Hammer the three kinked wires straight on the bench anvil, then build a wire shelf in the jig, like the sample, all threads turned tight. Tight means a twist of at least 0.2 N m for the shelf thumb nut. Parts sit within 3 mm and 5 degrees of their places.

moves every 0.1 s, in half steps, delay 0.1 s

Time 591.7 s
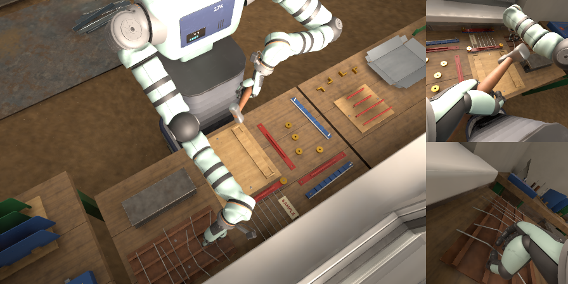C565 R498749275507599485409500460004t515527590i515552591m505537562e474690352 L516703392417555509466436569000t530445585i517465555m504466554e599687449

Rt500504500i500495500
Rt500503500i500495500
Ri501496500 Lm501500499
Rt500502500i501496500
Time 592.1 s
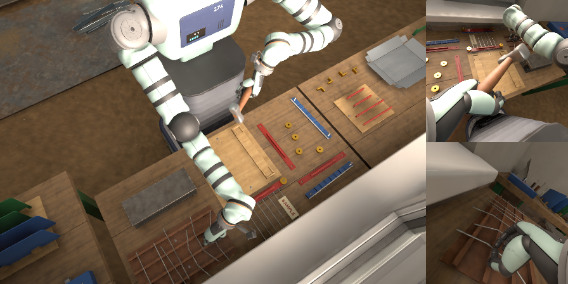C565 R498749275507599485409500460000t515532590i516547591m505537562e474690352 L516703392417555509466436569000t530445585i517465555m504466554e599687449

Rt500503500i501496500
Ri500497500
Rt500499500i500499500
Rt501507496i501493495m500500498
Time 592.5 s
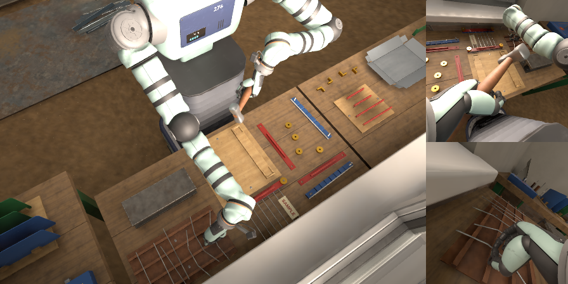C565 R499749275507599485409500460000t515533590i516544592m505537562e474690352 L516703392417555509466436569000t530445585i517465555m505466554e599687449

Rt502514491i503487490m500500497 Lt500498499m500501498
Rt503518488i504484487
Rm500500497
Ri504483487
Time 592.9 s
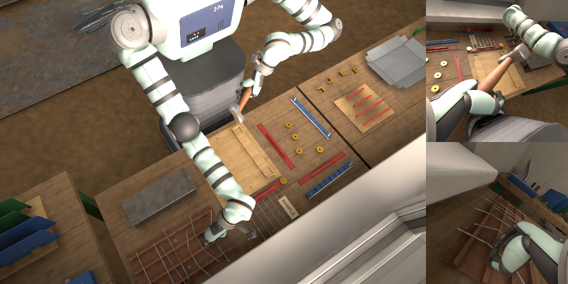C565 R499749275507599485409500460000t515533590i516543591m505537558e474690352 L516703392417555509466436569000t530445585i517465555m505467554e599687449

Rm500500497 Lt499498499
Lm500500499
hold
Rm500500498
R497492503
R497472503
R497446503m500501498 Lt498498499m500499499
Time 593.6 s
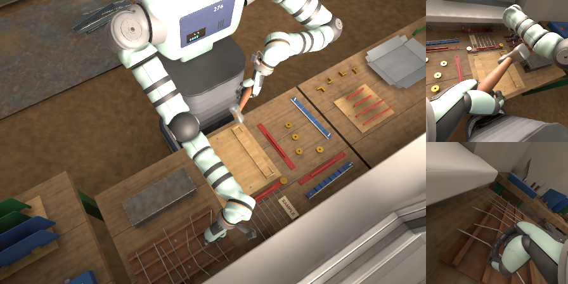C565 R498748275507599485408500460000t515533590i516543592m505537555e474691353 L516703392417555509466436569000t530445585i517465555m505466554e599687449

R497420506
R487410506500498500500
R463426510500486500500e479534519
R437450514499476501500e453554526
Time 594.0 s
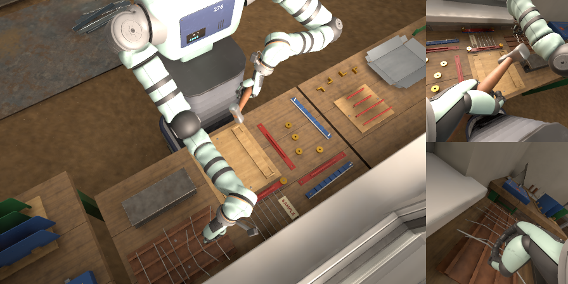C565 R497734276508599485409501459000t515533590i516543592m505538553e475694356 L516703392417555509466436569000t530445585i517465555m505466554e599687449

R418474517499468501500
R411492518500464500500
R413498520500464500500e411548524
R414498519500466500500e392538512 Lm500500498
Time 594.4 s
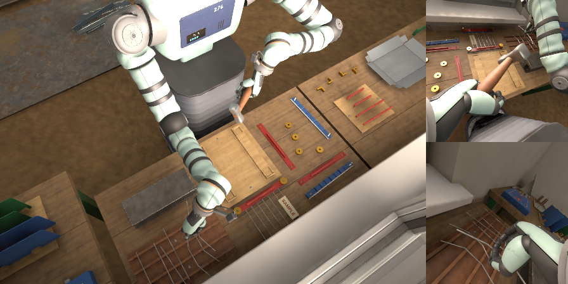C565 R479727280512598487423501437000t515533590i516543592m505538553e456709365 L516703392417555509466436569000t530445585i517465555m505466554e599687449

R414498519501464501500e385530510
R411498518501464501500e393522516
R413498517500466500500e398514522 L499496501i502495491
R414498519500466500500
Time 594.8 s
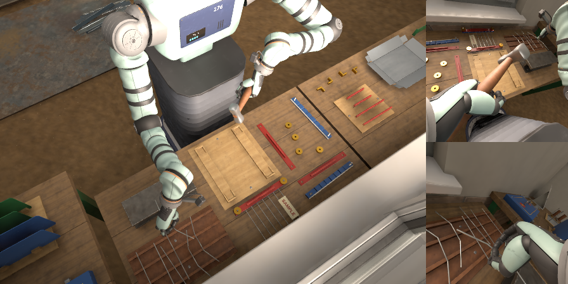C565 R463727284514599490440500420000t515533590i516543592m505538553e437714367 L516703392417555509466436569000t530445585i517465555m504466554e599687449

R413498520500464500500
R417500519500464500500
R421506517501468499500
R434514514501474499500 Lm500501499
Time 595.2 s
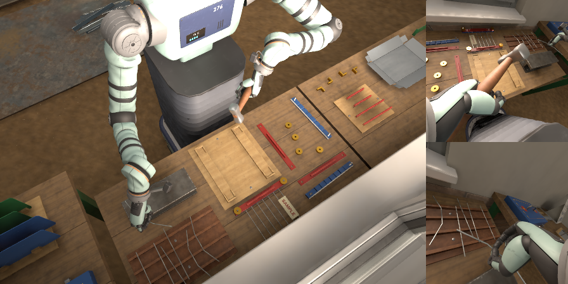C565 R442728288516599494467500406000t515533590i516543592m505538553e410713376 L516703392417555509466436569000t530445585i518465554m504466554e599687449

R463526510500484500500 Li501494491
R487530504
R497516503
R500502503
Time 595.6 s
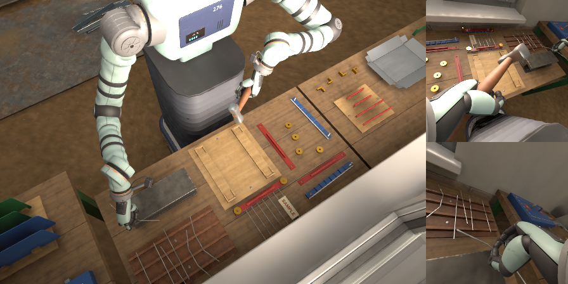C565 R435733289517599496477500403000t515533590i516543592m505538553e404712379 L516703392417555509466436569000t530445585i517465554m504467554e599687449

Lm500500499
hold
hold
hold
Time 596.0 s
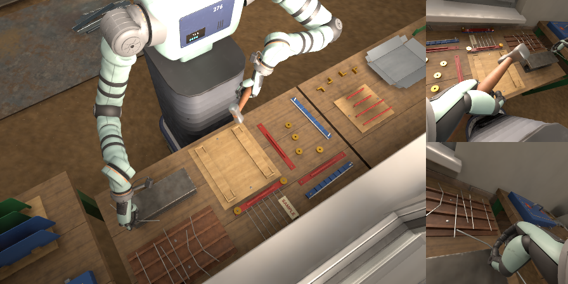C565 R435734290517599496477500403000t515533590i516543592m505538553e404712380 L516703392417555509466436569000t530445585i517465554m504467554e599687449

hold
R501498501 Li501494492m501499499
hold
R501496501
hold
Lm500500498
hold
R501500501497498497500
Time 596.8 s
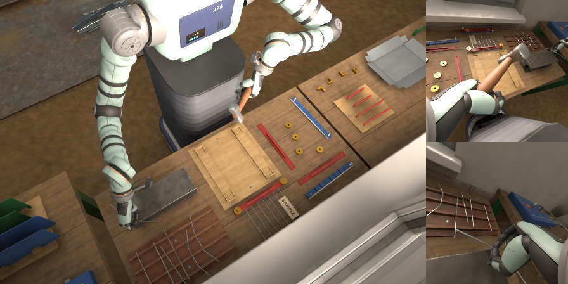C565 R435734289517599496477500403000t515533590i516543592m505538553e405712379 L516703392417555509466436569000t530445585i517465555m505466554e599687449

R503504503495496494500
R503508503497496494500
R503510503499496496500
R501506501
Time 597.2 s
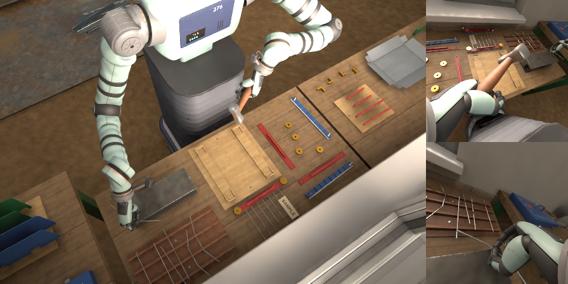C565 R436736289520598495479499402000t515533590i516543592m505538553e404713381 L516703392417555509466436569000t530445585i517465555m505466554e599687449

R500502503499500499500
R500498503
hold
Rt502516489i503485488
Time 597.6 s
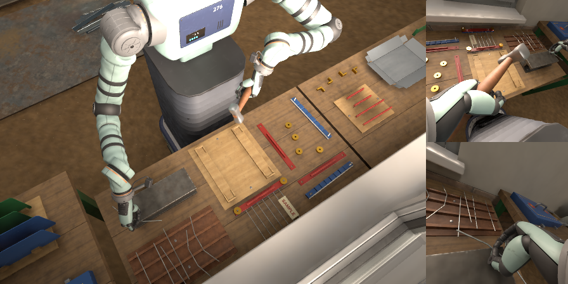C565 R436737289521598494479499402000t515533590i516543592m505538553e403713382 L516703392417555509466436569000t530445585i517465555m505466554e599687449

Rt501508496i502493495
Rt500499500i499500500 Lm499500499
Ri500501500 Li501495491
Rt500498500i500502500
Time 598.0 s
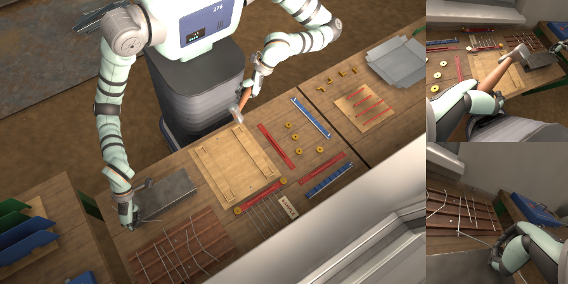C565 R436737289521598494479499402000t515532590i516543592m506538553e403713382 L516703392417555509466436569000t530445585i517465555m504466554e599687449

Rt500497500i500503500
Rt500495500i499507500m500500502
Rt500491501i499511500m500499505 Lm501500499
Rt500492501i499509500m500498506
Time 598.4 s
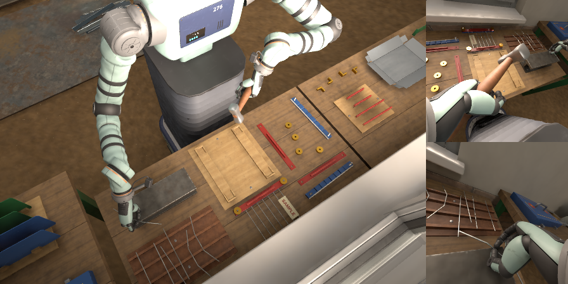C565 R436737289521598494479499402002t515528590i515549592m505538554e403713382 L516703392417555509466436569000t530445585i517465554m504466554e599687449

Rt499494501m500499506
Rt499496500m500500504
R497480503t499497500
R493460504499500499500m500500502
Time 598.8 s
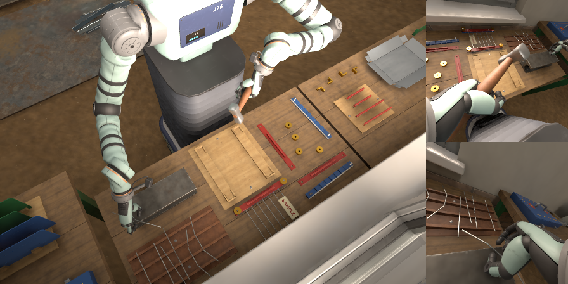C565 R436737289521598494479499402011t514522591i515556592m505536561e403713382 L516703392417555509466436569000t530445585i517465554m505466554e599687449

R466460510498500489500t500501500
R430476518496502474500t501502500
R408488524493502466500
R401494525495502464500
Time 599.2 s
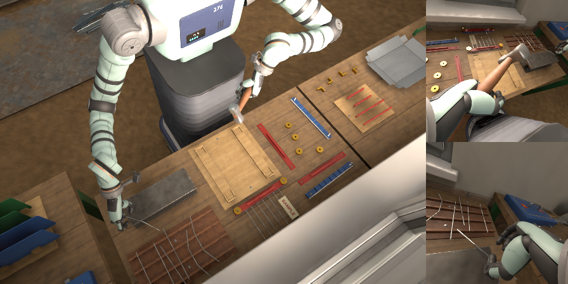C565 R426730292534594492479499402012t514522591i515556592m505536563e394709389 L516703392417555509466436569000t530445585i517465554m505466554e599687449

R418506520494504470500t500501500
R447522513495504480500 Lt499498499
R478532506496502490500
R501534501
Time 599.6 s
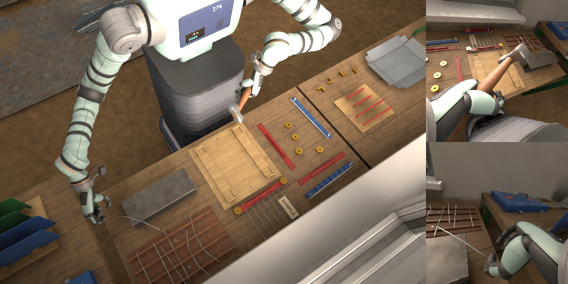C565 R412732295551585488477500403011t515523591i515556592m505536563e390708396 L516703392417555509466436569000t530445585i517465554m505466554e599687449

R507524502500500500500
hold
hold
hold
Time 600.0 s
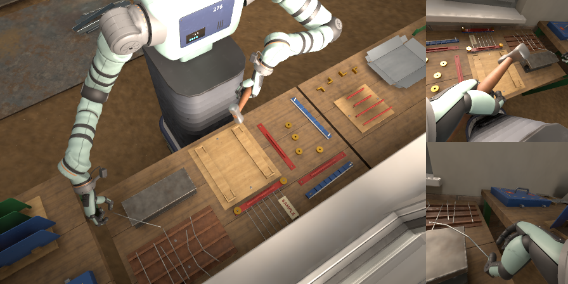C565 R412738295552585487476500403011t515523591i515556592m505536563e392709397 L516703392417555509466436569000t530445585i517465554m505466554e599687449

hold
hold
hold
hold
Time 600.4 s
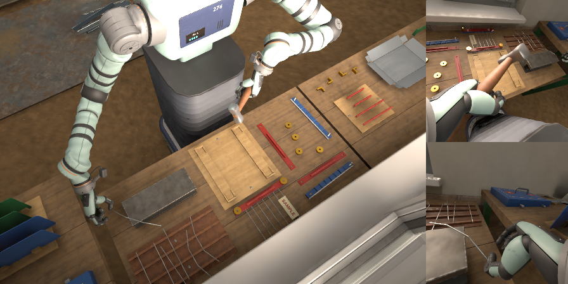C565 R412738295552585487476500403011t515523591i515556592m505536563e392709397 L516703392417555509466436569000t530445585i517465554m505466554e599687449

Lm500501498
hold
hold
hold
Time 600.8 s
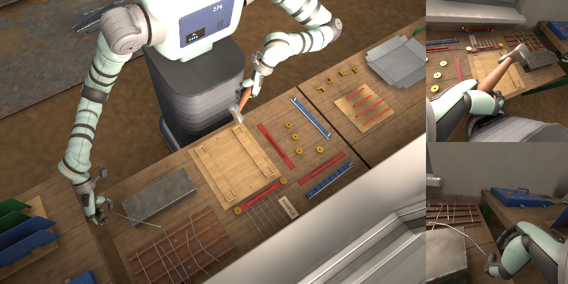C565 R412738295552585487476500403011t515523591i515556592m505536563e392709397 L516703392417555509466436569000t530445585i517465554m505467554e599687449

hold
Lm500500499
hold
hold
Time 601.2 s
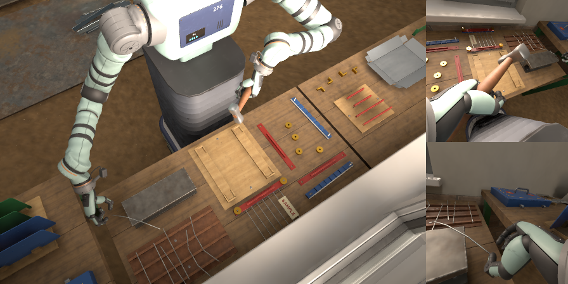C565 R412738295552585487476500403011t515523591i515556592m505536563e392709397 L516703392417555509466436569000t530445585i517465554m504467554e599687449

Lm500499499
hold
Li502494492
hold
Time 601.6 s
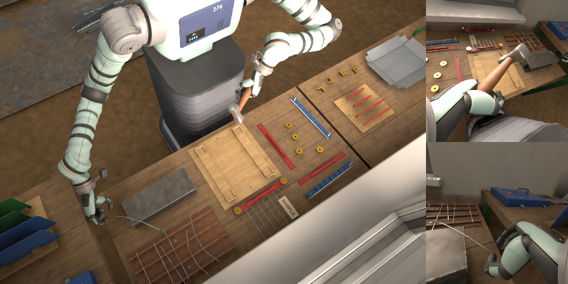C565 R412738295552585487476500403011t515523591i515556592m505536563e392709397 L516703392417555509466436569000t530445585i517465554m504466554e599687449

hold
hold
hold
Li501494492
